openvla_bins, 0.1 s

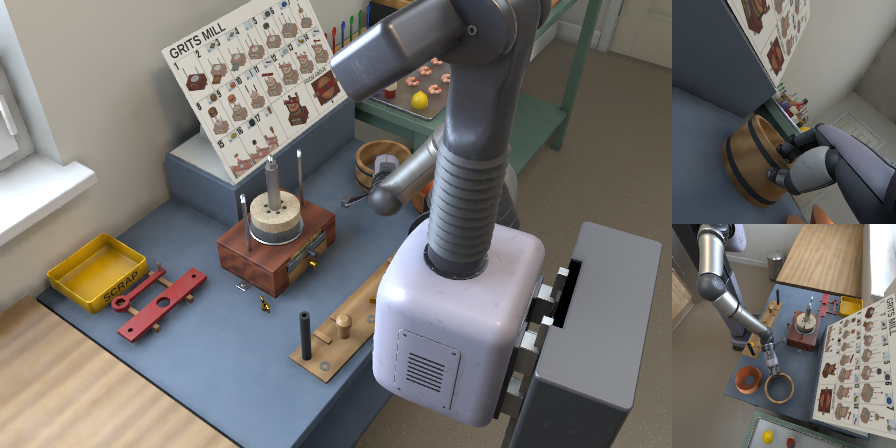R 106 -110 1539, 6 20 98, 8 -98 20, 5, tips 13 29 104, 20 47 105, 5 47 106, -8 34 51. Base. Camera 1795, -1 -73 -69

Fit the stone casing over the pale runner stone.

128 124 124 128 128 128 0 128 128 128 128 128 128 128 128 128 128 128 127 128 128 128
